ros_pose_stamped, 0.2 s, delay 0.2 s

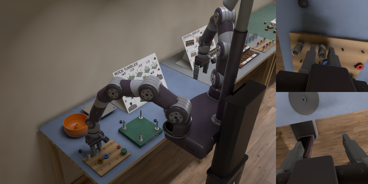R 283 -342 307, -1 0 -100, 0 -100 0, 94. L 454 382 44, -1 0 -100, -5 -100 0, 30. Base. Camera -487 1011 1219, 57 -59 -57, -71 -70 0
right_pose: {position: {x: 0.2830, y: -0.3424, z: 0.3067}, orientation: {x: -1.000, y: 0.000, z: 0.004, w: 0.002}}
right_gripper: {position: 0.0940}
left_pose: {position: {x: 0.4537, y: 0.3819, z: 0.0440}, orientation: {x: -1.000, y: 0.023, z: 0.003, w: 0.000}}
left_gripper: {position: 0.0297}
base: {forward: 0.0000, left: 0.0000, turn_left: 0.000}

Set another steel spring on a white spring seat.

right_pose: {position: {x: 0.2827, y: -0.3425, z: 0.3066}, orientation: {x: -1.000, y: 0.000, z: 0.004, w: 0.002}}
left_pose: {position: {x: 0.4539, y: 0.3821, z: 0.0412}, orientation: {x: -1.000, y: 0.023, z: 0.001, w: 0.001}}
base: {forward: 0.0000, left: 0.0001, turn_left: 0.000}
